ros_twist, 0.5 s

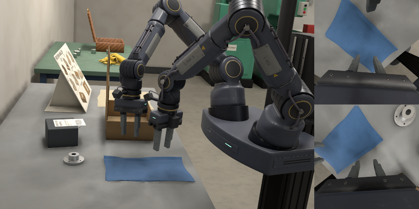R 485 -104 896, 2 15 -99, 69 -72 -9, 40. L 417 31 896, 5 -3 -100, -92 -38 -3, 40. Base. Camera 907 1130 1392, -37 -88 -28, -93 36 8

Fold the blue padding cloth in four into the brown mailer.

right_twist: {linear: {x: -0.063, y: 0.113, z: 0.020}, angular: {x: -0.05, y: -0.16, z: 1.06}}
right_gripper: {position: 0.040}
left_twist: {linear: {x: 0.096, y: 0.052, z: 0.020}, angular: {x: -0.17, y: 0.04, z: -1.08}}
left_gripper: {position: 0.040}
cmd_vel: {linear: {x: 0.000, y: 0.000}, angular: {z: 0.000}}
